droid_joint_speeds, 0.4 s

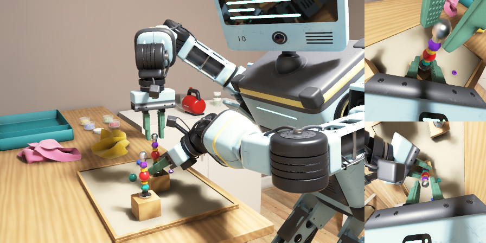R joints 162 23 -117 96 -54 79 155, 500 -105 167, 0 0 -100, 100 -7 0, 27. L joints 121 19 -95 116 39 -54 66, 499 -105 71, 53 -62 -58, -76 -64 0, 29. Torso joints 339. Base. Camera 835 784 445, -41 -88 -25, -90 43 -3

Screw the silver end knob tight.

[-0.28, 0.09, 0.41, -0.01, -0.27, 0.29, -1.88, 0.76, 0.01, 0.00, 0.00, 0.01, 0.01, 0.00, 0.00, 0.82, -0.003, 0.000, 0.000, 0.000]
